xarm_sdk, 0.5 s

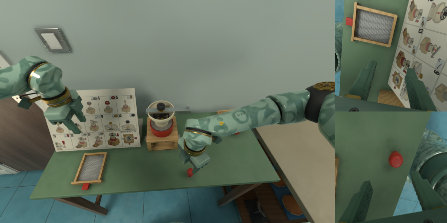R 330 -104 916, -2 1 -100, -88 -47 1, 59. L 450 296 1042, 0 0 -100, 100 -1 0, 44. Base. Camera 125 -6 1439, 68 -5 -73, -7 -100 0
right.set_servo_cartesian([330.5, -104.1, 915.8, 179.4, 0.8, -61.7])
right.set_gripper_position(456)
left.set_servo_cartesian([449.9, 296.1, 1041.6, -179.8, 0.0, 89.4])
left.set_gripper_position(344)
base.move(0.0, 0.0, 0.0)

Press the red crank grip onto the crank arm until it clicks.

right.set_servo_cartesian([318.4, -110.2, 898.4, 179.4, 0.8, -61.6])
left.set_servo_cartesian([449.8, 296.2, 1041.6, -179.9, 0.0, 89.3])
base.move(0.0, -0.1, 0.0)
